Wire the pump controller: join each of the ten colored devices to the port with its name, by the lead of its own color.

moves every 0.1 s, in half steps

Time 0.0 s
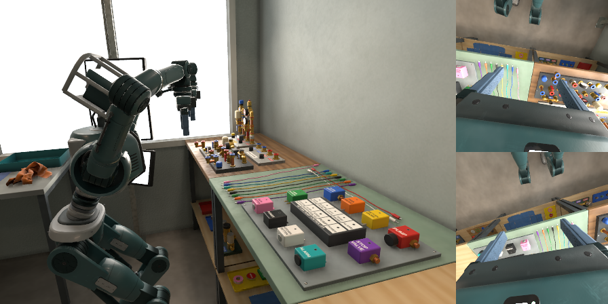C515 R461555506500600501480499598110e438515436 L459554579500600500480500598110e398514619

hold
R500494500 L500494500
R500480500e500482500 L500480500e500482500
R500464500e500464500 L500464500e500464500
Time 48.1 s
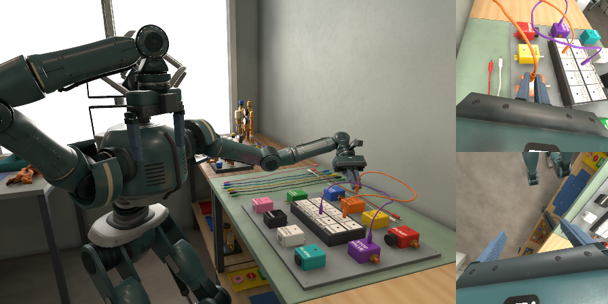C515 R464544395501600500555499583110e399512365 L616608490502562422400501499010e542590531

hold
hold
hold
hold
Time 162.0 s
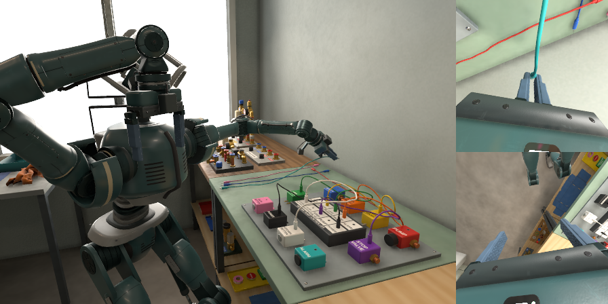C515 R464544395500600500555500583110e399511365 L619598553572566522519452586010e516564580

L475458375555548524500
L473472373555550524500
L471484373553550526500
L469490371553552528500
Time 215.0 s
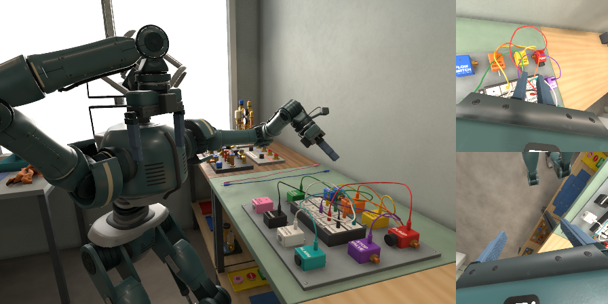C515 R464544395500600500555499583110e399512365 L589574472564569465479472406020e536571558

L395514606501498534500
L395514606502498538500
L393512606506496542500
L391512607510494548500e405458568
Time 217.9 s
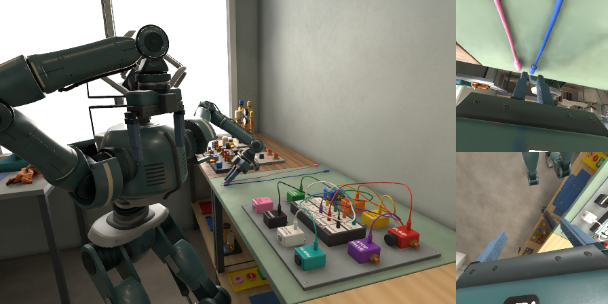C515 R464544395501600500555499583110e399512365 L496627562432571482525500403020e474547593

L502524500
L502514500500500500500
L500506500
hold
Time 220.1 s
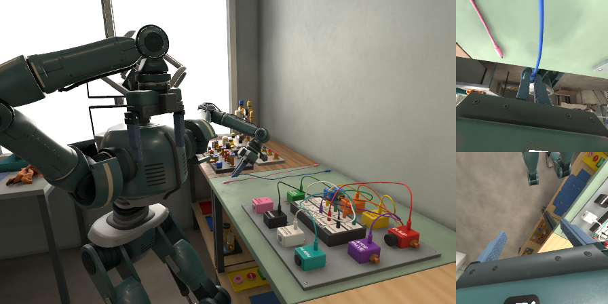C515 R464544395500600500555500583110e399512365 L507612549443580480523493403010e474549593

L561404427490506460500
L563404423488508455500
L570414417488510449500
L578426409490510446500
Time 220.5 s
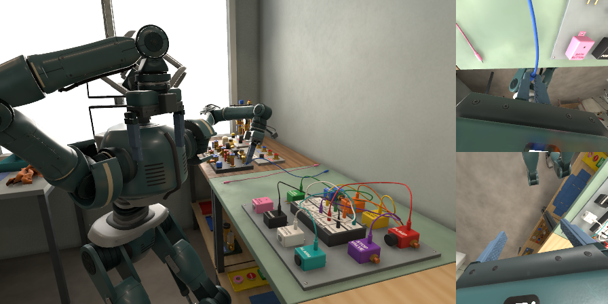C515 R464544395500600500555500583110e400512365 L522593532474594477511480403010e479553593

L584444401494510446500
L591460396496510444500
L595474392496512444500
L597482392498512444500
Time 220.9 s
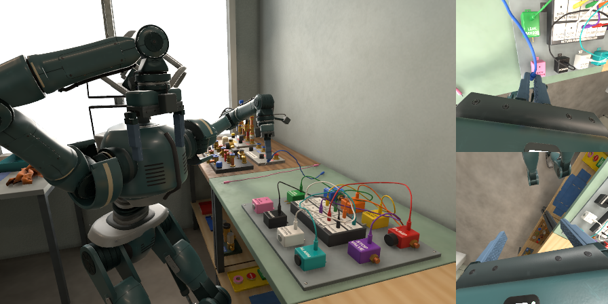C515 R464544395501600500555500583110e399512365 L542585510512596476493477403010e502558587

L595484392502510444500
L593486388504510444500e626542407
L591492386508508446500e612538397
L587506390510508448500e590534398
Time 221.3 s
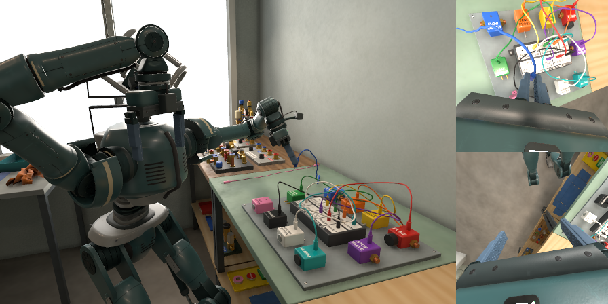C515 R464544395501600500555500583110e399511365 L562582486547586478479487403010e529566568

L574546407510506454500
L555582430508504460500
L530594461505504470500
L507588484505504482500
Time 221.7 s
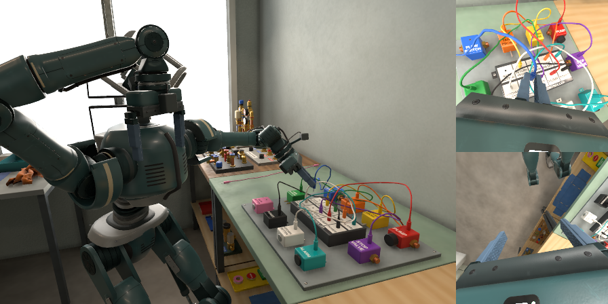C515 R465544395501600500555499583110e399512365 L572599473567572481474499404010e537575556

L498568496504502492500
L496546498
L498526500500500500500
L500512500
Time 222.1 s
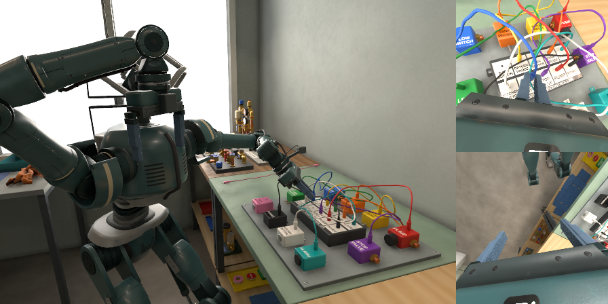C515 R464544395501600500555499583110e399512365 L571607473568571481473501404010e536578557

L500506500
hold
hold
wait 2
L500500494500498498500
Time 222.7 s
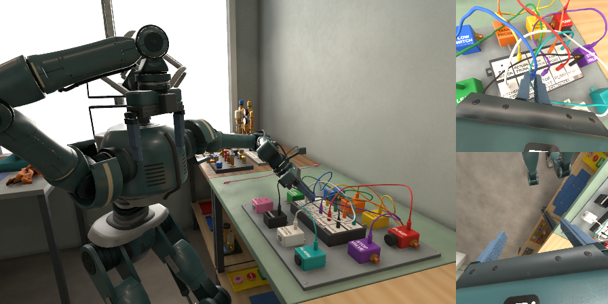C515 R464544395500600500555499583110e399512365 L571608473568571481473501404010e536578557

L499498488500496498500
L497500484
L497502484
L498508490
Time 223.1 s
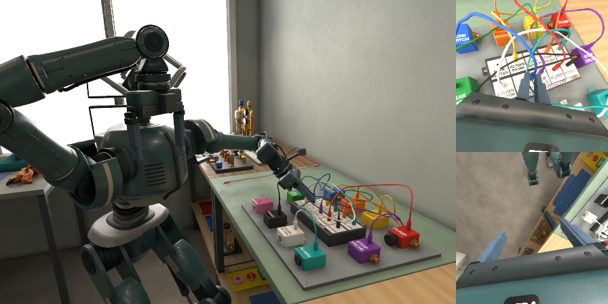C515 R464544395501600500555499583110e399512365 L571608470569570483475501403010e538580553

L498510498
L502510508
L503506514
L505504518
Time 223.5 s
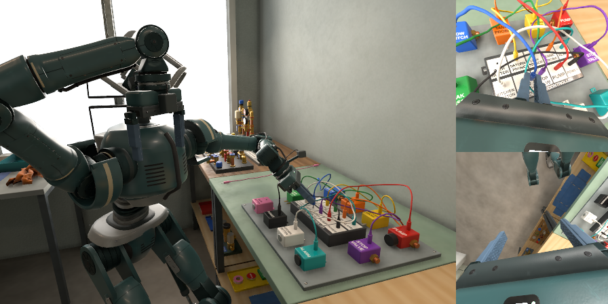C515 R464544395501600500555499583110e399512365 L571610471569570483475501403010e537580554

L505502520
L503500518
L503500512
hold
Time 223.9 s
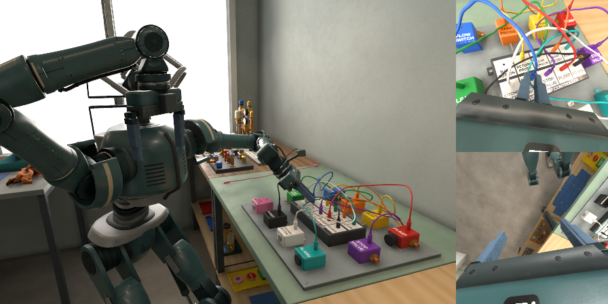C515 R464544395501600500555499583110e399512365 L572610474569570482475501403010e535579558

hold
hold
L502500502
L502502504
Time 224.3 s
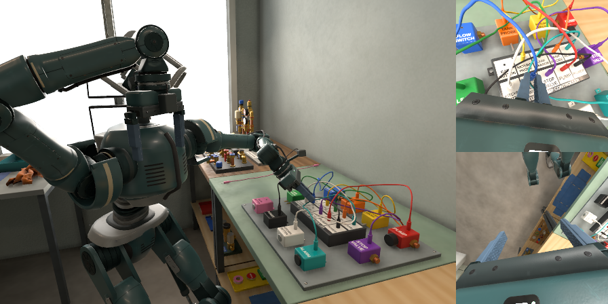C515 R464544395500600500555499583110e399512365 L572610474569570483475501403010e535579558

L502510502
L500516500
L500518500
L500522500
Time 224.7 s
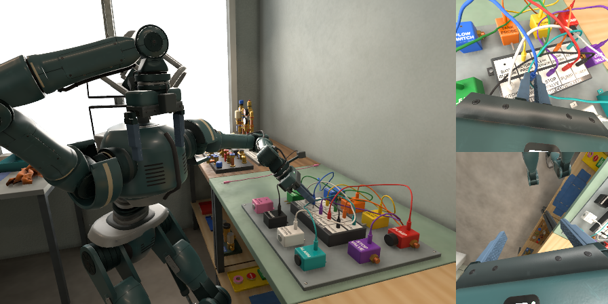C515 R464544395501600500555499583110e399512365 L572612475570569482475501403010e534579559

L500530500500498504500
L500538502
L500546502
L498552502
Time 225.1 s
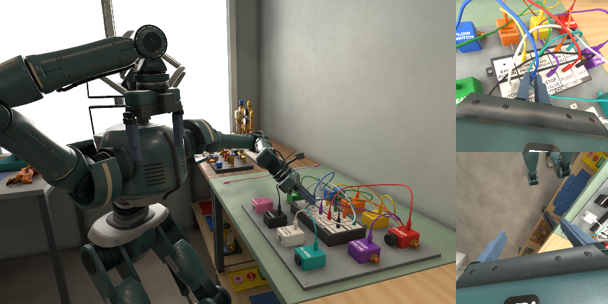C515 R464544395501600500555499583110e399512365 L572613475572567482476500403011e534580559

L498546502
hold
hold
hold
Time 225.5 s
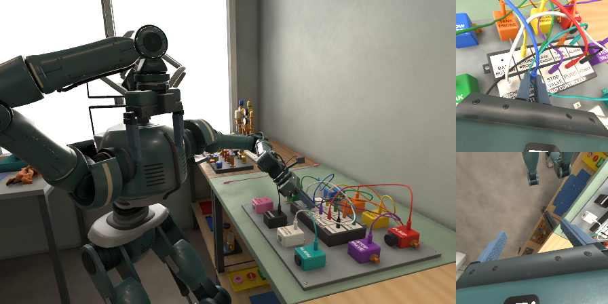C515 R464544395501600500555499583110e399512365 L572616474570569482475500403010e534581559

L500510502502500502500
L500502502500500500510
L500500500500498500504
hold
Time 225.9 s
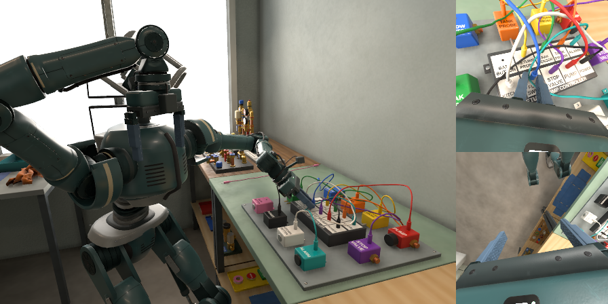C515 R464544395500600500555499583110e400512365 L572616475571569482475500403016e534581559

hold
hold
L504494498
L506490498500502502500
